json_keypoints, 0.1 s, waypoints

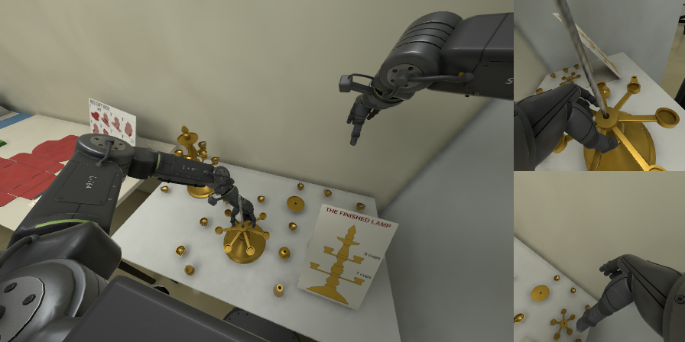R 556 -82 1206, 0 0 -100, 100 0 0, 81, tips 13 -10 103, 18 89 104, 3 90 105, -11 90 102, -24 88 86. L 397 167 850, -41 -9 -91, -22 98 0, 41, tips 13 -3 104, 13 -76 105, 5 -37 62, -8 -34 55, -18 -33 49. Base. Camera 131 26 1440, 66 22 -72, 32 -95 0
{"right": {"points": [556.3, -82.0, 1325.6, 505.8, -82.2, 1205.7, 606.4, -82.2, 1205.5], "thumb": [12.5, -10.4, 103.3], "index": [17.7, 89.0, 104.3], "middle": [3.3, 89.6, 105.3], "ring": [-10.5, 89.9, 102.2], "little": [-23.7, 87.8, 85.8]}, "left": {"points": [445.6, 176.9, 958.8, 390.3, 196.3, 849.7, 403.4, 137.0, 849.5], "thumb": [12.6, -2.8, 104.1], "index": [12.8, -75.5, 105.0], "middle": [5.3, -36.8, 62.2], "ring": [-8.1, -34.0, 55.3], "little": [-18.4, -33.0, 48.7]}, "base": [0.0, 0.0, 0.000]}

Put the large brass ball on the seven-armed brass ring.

{"right": {"points": [556.4, -81.7, 1325.4, 506.0, -81.9, 1205.5, 606.6, -81.9, 1205.4]}, "left": {"points": [463.3, 182.8, 977.5, 408.0, 202.3, 868.5, 421.1, 142.7, 868.2], "thumb": [12.7, -2.9, 104.1], "index": [12.7, -75.6, 105.0], "middle": [5.4, -36.8, 62.3], "ring": [-8.1, -34.1, 55.0], "little": [-17.4, -33.0, 50.4]}, "base": [0.0, 0.0, -0.001]}
